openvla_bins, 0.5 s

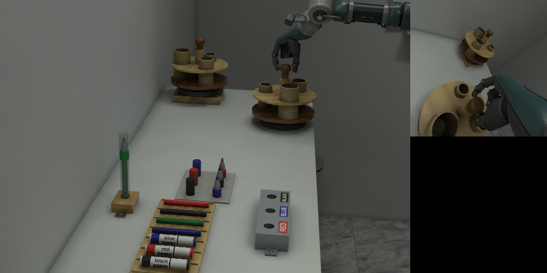R 245 -209 2053, -3 93 37, -61 -31 73, 16, tips 1 26 125, 29 71 126, 6 45 67, -10 42 60, -21 40 54. Base. Camera 723, 2 -93 -36

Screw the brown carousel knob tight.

128 128 128 128 128 128 0 142 139 127 120 114 125 128 128 129 128 128 129 128 128 129 128 128 128
